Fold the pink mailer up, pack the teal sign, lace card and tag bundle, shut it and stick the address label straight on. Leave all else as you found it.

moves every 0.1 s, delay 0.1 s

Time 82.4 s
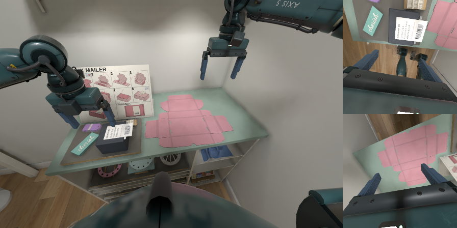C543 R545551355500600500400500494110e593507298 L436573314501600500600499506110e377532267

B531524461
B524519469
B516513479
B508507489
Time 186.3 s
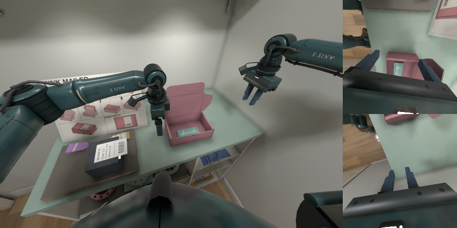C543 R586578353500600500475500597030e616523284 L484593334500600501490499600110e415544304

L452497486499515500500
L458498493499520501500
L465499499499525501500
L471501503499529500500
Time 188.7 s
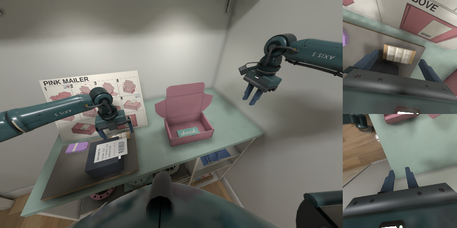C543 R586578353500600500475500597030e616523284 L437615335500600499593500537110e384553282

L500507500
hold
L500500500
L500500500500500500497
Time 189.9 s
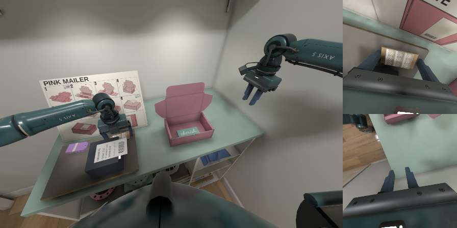C543 R586578353500600500475500597030e616523284 L437620335500600500593500537098e384555282

hold
L500500500500500500497
hold
L500500500500500500497
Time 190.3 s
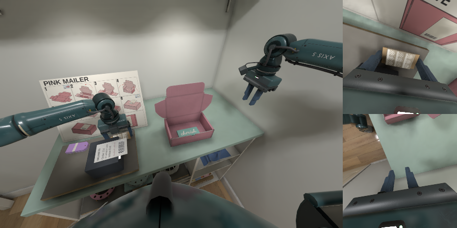C543 R586578353500600500475500597030e616523284 L437620335500600500593500537091e384555282

hold
hold
L500500500500500500497
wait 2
L500478500
L500456500
L501446500
L503450499
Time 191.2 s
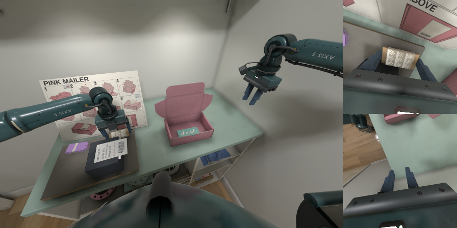C543 R586578353500600500475500597030e616523284 L437611335500600500593500537091e384551282

L512460497500501500500
L523471494500502500500
L535484490500504500500
L545494487500505500500
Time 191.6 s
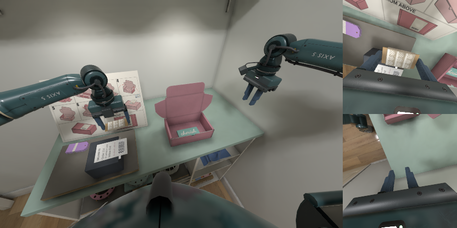C543 R586578353500600500475500597030e616523284 L442593334500600500593500536091e385545285

L550501488500505500500
L551502492500505500500e531499525
L551503500500504500500e536497526
L550503508500503500500
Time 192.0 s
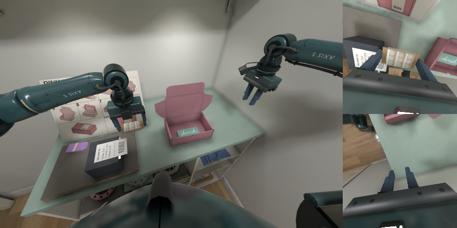C543 R586578353500600500475500597030e616523284 L462592329500600500596500529091e396545294

L550504513
L550505516
L550505517500501499500
L550505518
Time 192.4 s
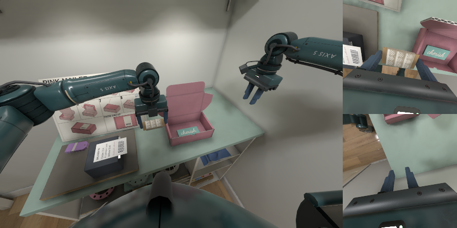C543 R586577353500600500475500597030e616523284 L484593334499600500596501526091e415544304

L550506517501501500500
L549508516501501500500
L548510515
L545512514
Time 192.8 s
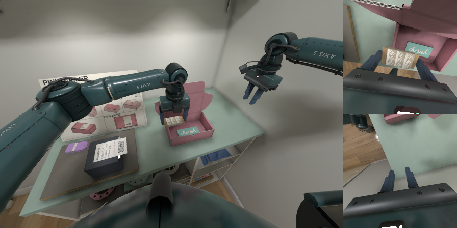C543 R586577353500600500475500597030e616523284 L505595340499600500597501525091e437544309

L535511510
L524508507
L512504504
L504501502
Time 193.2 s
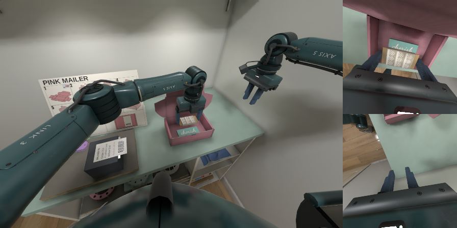C543 R586577353500600500475500597030e616523284 L521599345499600500597501525091e455545308

hold
hold
hold
L500516500
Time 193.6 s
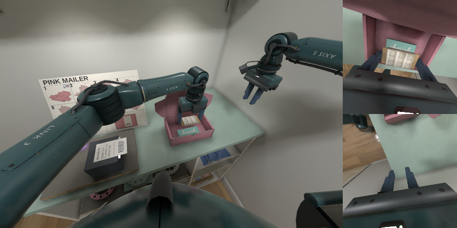C543 R586577353500600500475500597030e616523284 L522600345500600500597500525091e457545307

L501532501
L501539501
L501536501
L501529499
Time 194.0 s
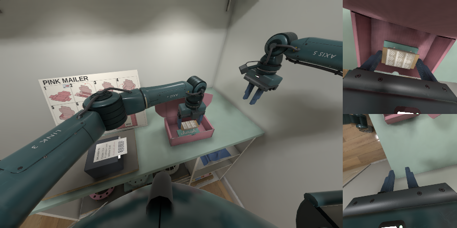C543 R586577353500600500475500597030e616523284 L522610345500600500597500525091e458551306

L500519499500500500514
L500509500
hold
L500500500
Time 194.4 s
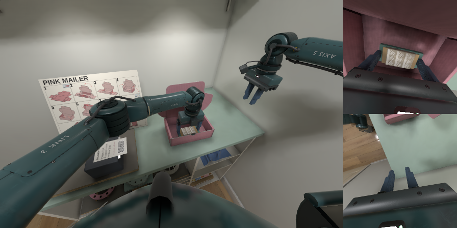C543 R586577353500600500475500597030e616523284 L522619345500600500597500525102e459555305

hold
hold
hold
L500476500
L498454500
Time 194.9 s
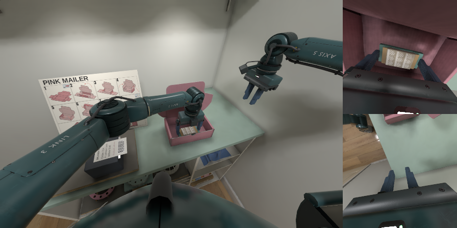C543 R586577353500600500475500597030e616523284 L522619345500600500597500525105e459555306

L489450498
L477460494
L463470491500499500500
L454479487500498500497
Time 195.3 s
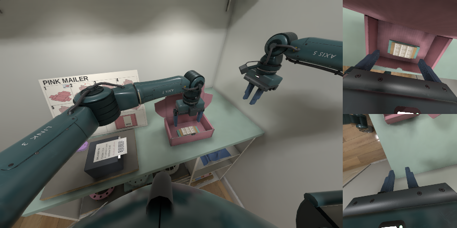C543 R586577353500600500475500597030e616523284 L517601344500600500597500525105e451546308

L448487484499495500500
L446491482499492500497
L446494481499490500497e445503489
L446495481499489500500
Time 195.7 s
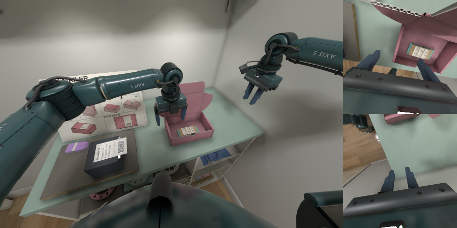C543 R586577353500600500475500597030e616523284 L494593337501600501594499533099e421544306

L445496481499488501497
L445497481499487501500
L445497483499485500497
L444498486499482500500
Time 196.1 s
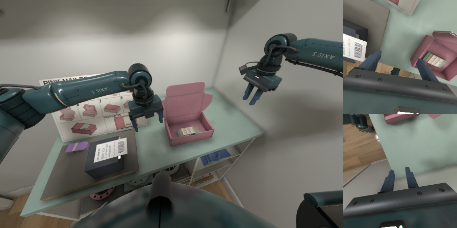C543 R586577353500600500475500597030e616523284 L473592330500600501588500547096e405544300

L443500490499477500497
L443501493499474500500
L443501494499473501497
L444500494500473501500
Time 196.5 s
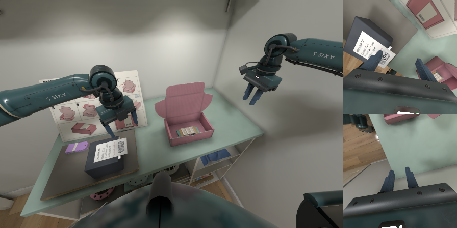C543 R586577353500600500475500597030e616523284 L449592326501600500569499573090e386545286

L443500494500473500497
L443501494500473500500
L443501495499473501497
L443500495500473501500
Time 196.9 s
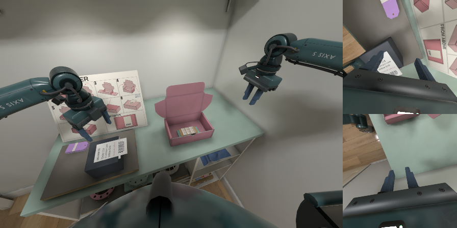C543 R586577353500600500475500597030e616523284 L422592324500600500530500595081e371544265

L444501495500473500497
L446504495500474500500
L456512496500479501497
L469521497500486501500
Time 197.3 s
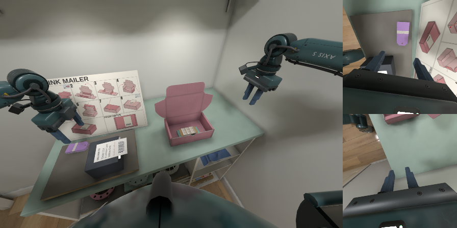C543 R586577353500600500475500597030e616523284 L401592322501600500495500600078e367544255

L483525498500492500497
L493523499
L499514500500500501497
L501505500
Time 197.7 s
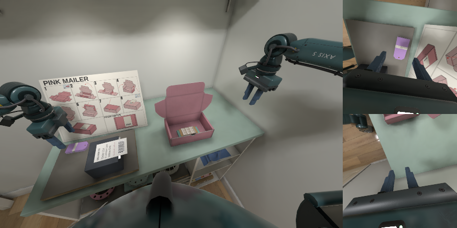C543 R586577353500600500475500597030e616523284 L392602321501600500481500598072e366545250

hold
hold
L500512503
L500525505e501501505
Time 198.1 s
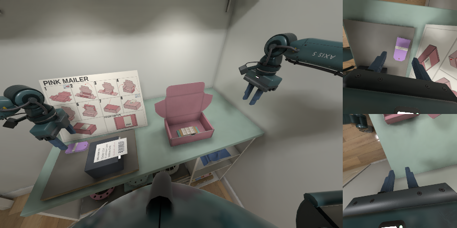C543 R586577353500600500475500597030e616523284 L392603321500600500481500598069e366545251

L500532503e502504506
L499529501
L500524499
L500516500
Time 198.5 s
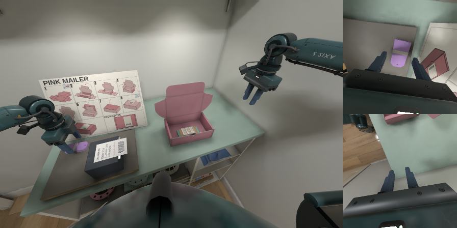C543 R586577353500600500475500597030e616523284 L392615322500600500481500598069e367547253

hold
L500502500
hold
L500500500500499500497
hold
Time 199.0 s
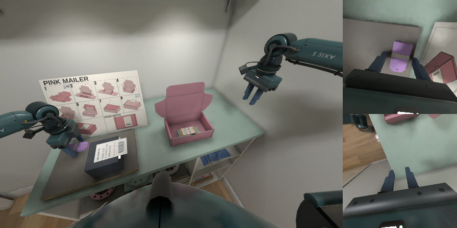C543 R586577353500600500475500597030e616523284 L392619322500600500481500598069e367548253

hold
L500500500500500500497
hold
L500500500500500500497
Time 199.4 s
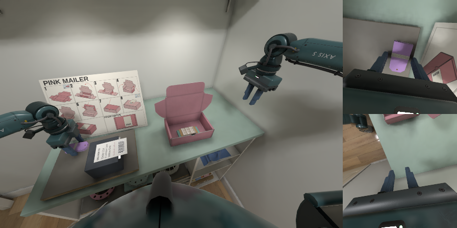C543 R586577353500600500475500597030e616523284 L392619322500600500480500598063e367548253

hold
L500500500500500500497
hold
L500500500500500500497
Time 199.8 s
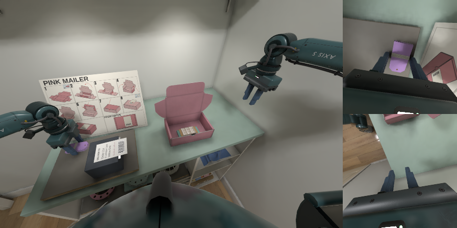C543 R586577353500600500475500597030e616523284 L392619322500600500480500598057e367548253

hold
L500500500500500500497
hold
L500500500500500500497
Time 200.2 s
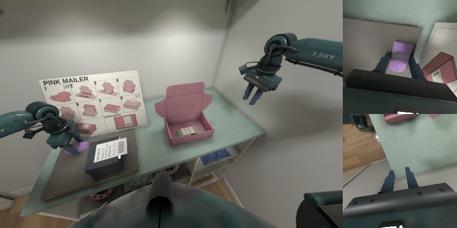C543 R586577353500600500475500597030e616523284 L392619322500600500480500598051e367548253

hold
L500500500500500500497
hold
L500500500500500500497
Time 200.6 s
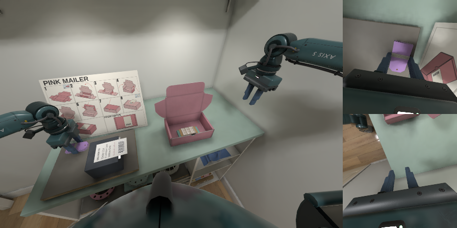C543 R586577353500600500475500597030e616523284 L392619322500600500480500598045e367548253

hold
L500500500500500500497
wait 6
L500476500
L500453500
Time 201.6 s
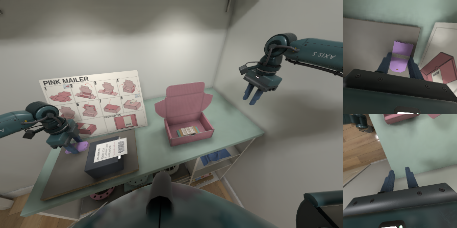C543 R586577353500600500475500597030e616523284 L392619322500600500480500598043e367548253

L501444501
L505448501
L516460502
L530473502
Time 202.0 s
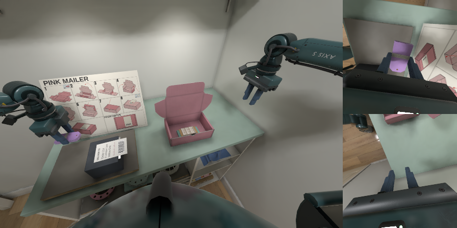C543 R586577353500600500475500597030e616523284 L393598323500600500480500598043e366544252

L543487503500499500500e506495521
L552496504e510499527
L556500505500499500500e513502532
L557501505e517502536
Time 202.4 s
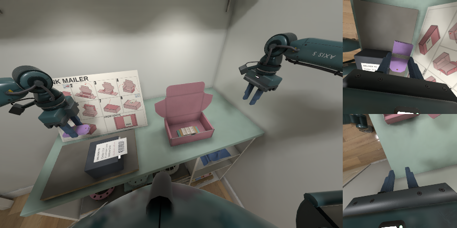C543 R586577353500600500475500597030e616523284 L410590324500600500480500598043e369543260

L556501505500499499500
L556501504500499499500
L556500504
L557501504500499500500
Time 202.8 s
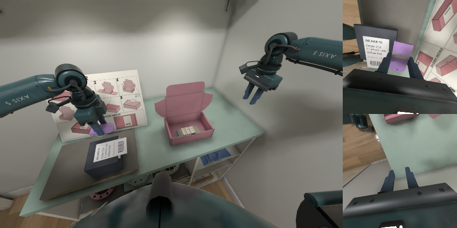C543 R586577353500600500475500597030e616523284 L434590325500600500478500598043e378543276

L557501505
L556501506501499499500
L555501508501499499500
L554503511
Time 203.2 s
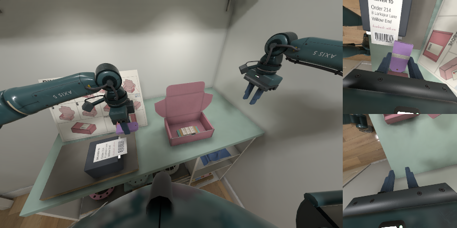C543 R586577353500600500475500597030e616523284 L458591327500600500477500597043e392544292

L554504515
L553505518e550498524
L553505519
L553504519501499500500
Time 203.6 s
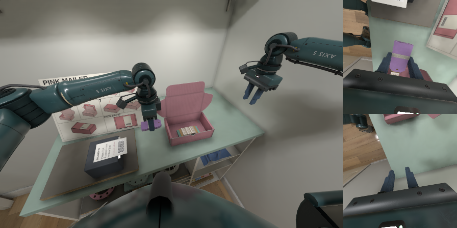C543 R586577353500600500475500597030e616523284 L481593333500600499476501597043e413545303

L553506518
L552507518
L551510517
L549512515
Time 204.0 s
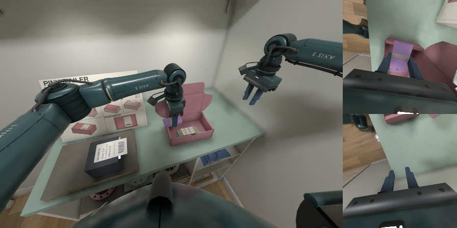C543 R586578353500600500475500597030e616523284 L507596341499600499475500597043e443545309

L539511511
L526507508
L512504505
hold
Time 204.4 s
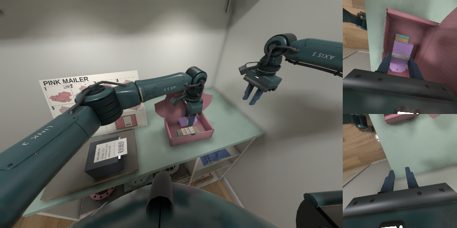C543 R586578353500600500475500597030e616523284 L521600345500600499475500597043e456546307

hold
hold
hold
L500513500
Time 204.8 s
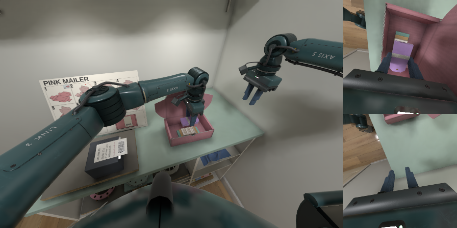C543 R586578353500600500475500597030e616523284 L522600345500600500475500597043e457546307

L499526499
L499533499
L499531499
L499525499
